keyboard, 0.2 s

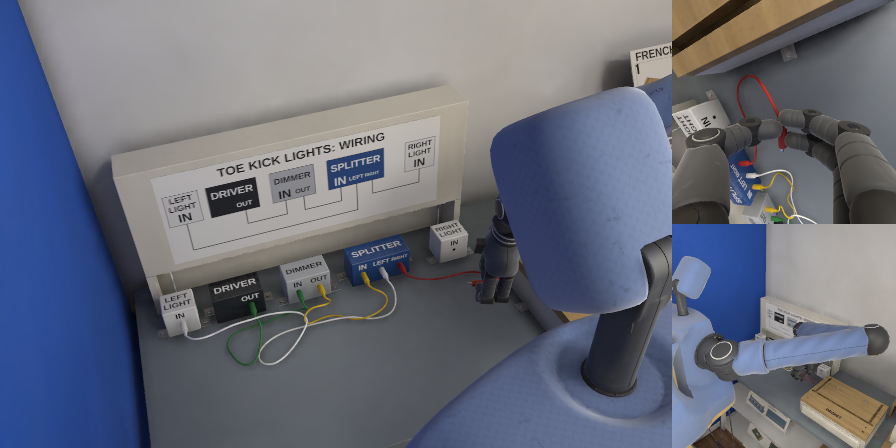R 256 940 946, -8 96 26, -6 25 -96, 0, tips 0 -14 159, 15 3 159, -15 12 161. Base. Camera 1030, -4 63 78, 100 6 0

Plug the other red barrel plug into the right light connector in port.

> a7 w16 k1 e13 j4
